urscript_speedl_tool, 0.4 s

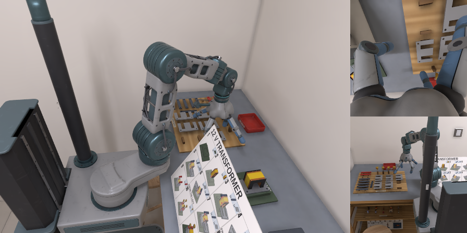R 194 642 763, 2 100 0, 69 -1 72, 101, tips 0 -60 157, 124 0 138, 0 60 157, -124 0 138. Base. Camera 764, 1 60 80, 100 -2 0

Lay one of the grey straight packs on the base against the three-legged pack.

speedl(in_tool([0.259, 0.085, 0.001, 0.01, -0.01, -0.64]), a=5)
rq_move(94)
set_thumb([0.000, 0.000, 0.000])
set_index([0.000, 0.000, 0.000])
set_middle([0.000, 0.000, 0.000])
set_ring([0.000, 0.000, 0.000])
set_base([0.000, 0.000, 0.000])
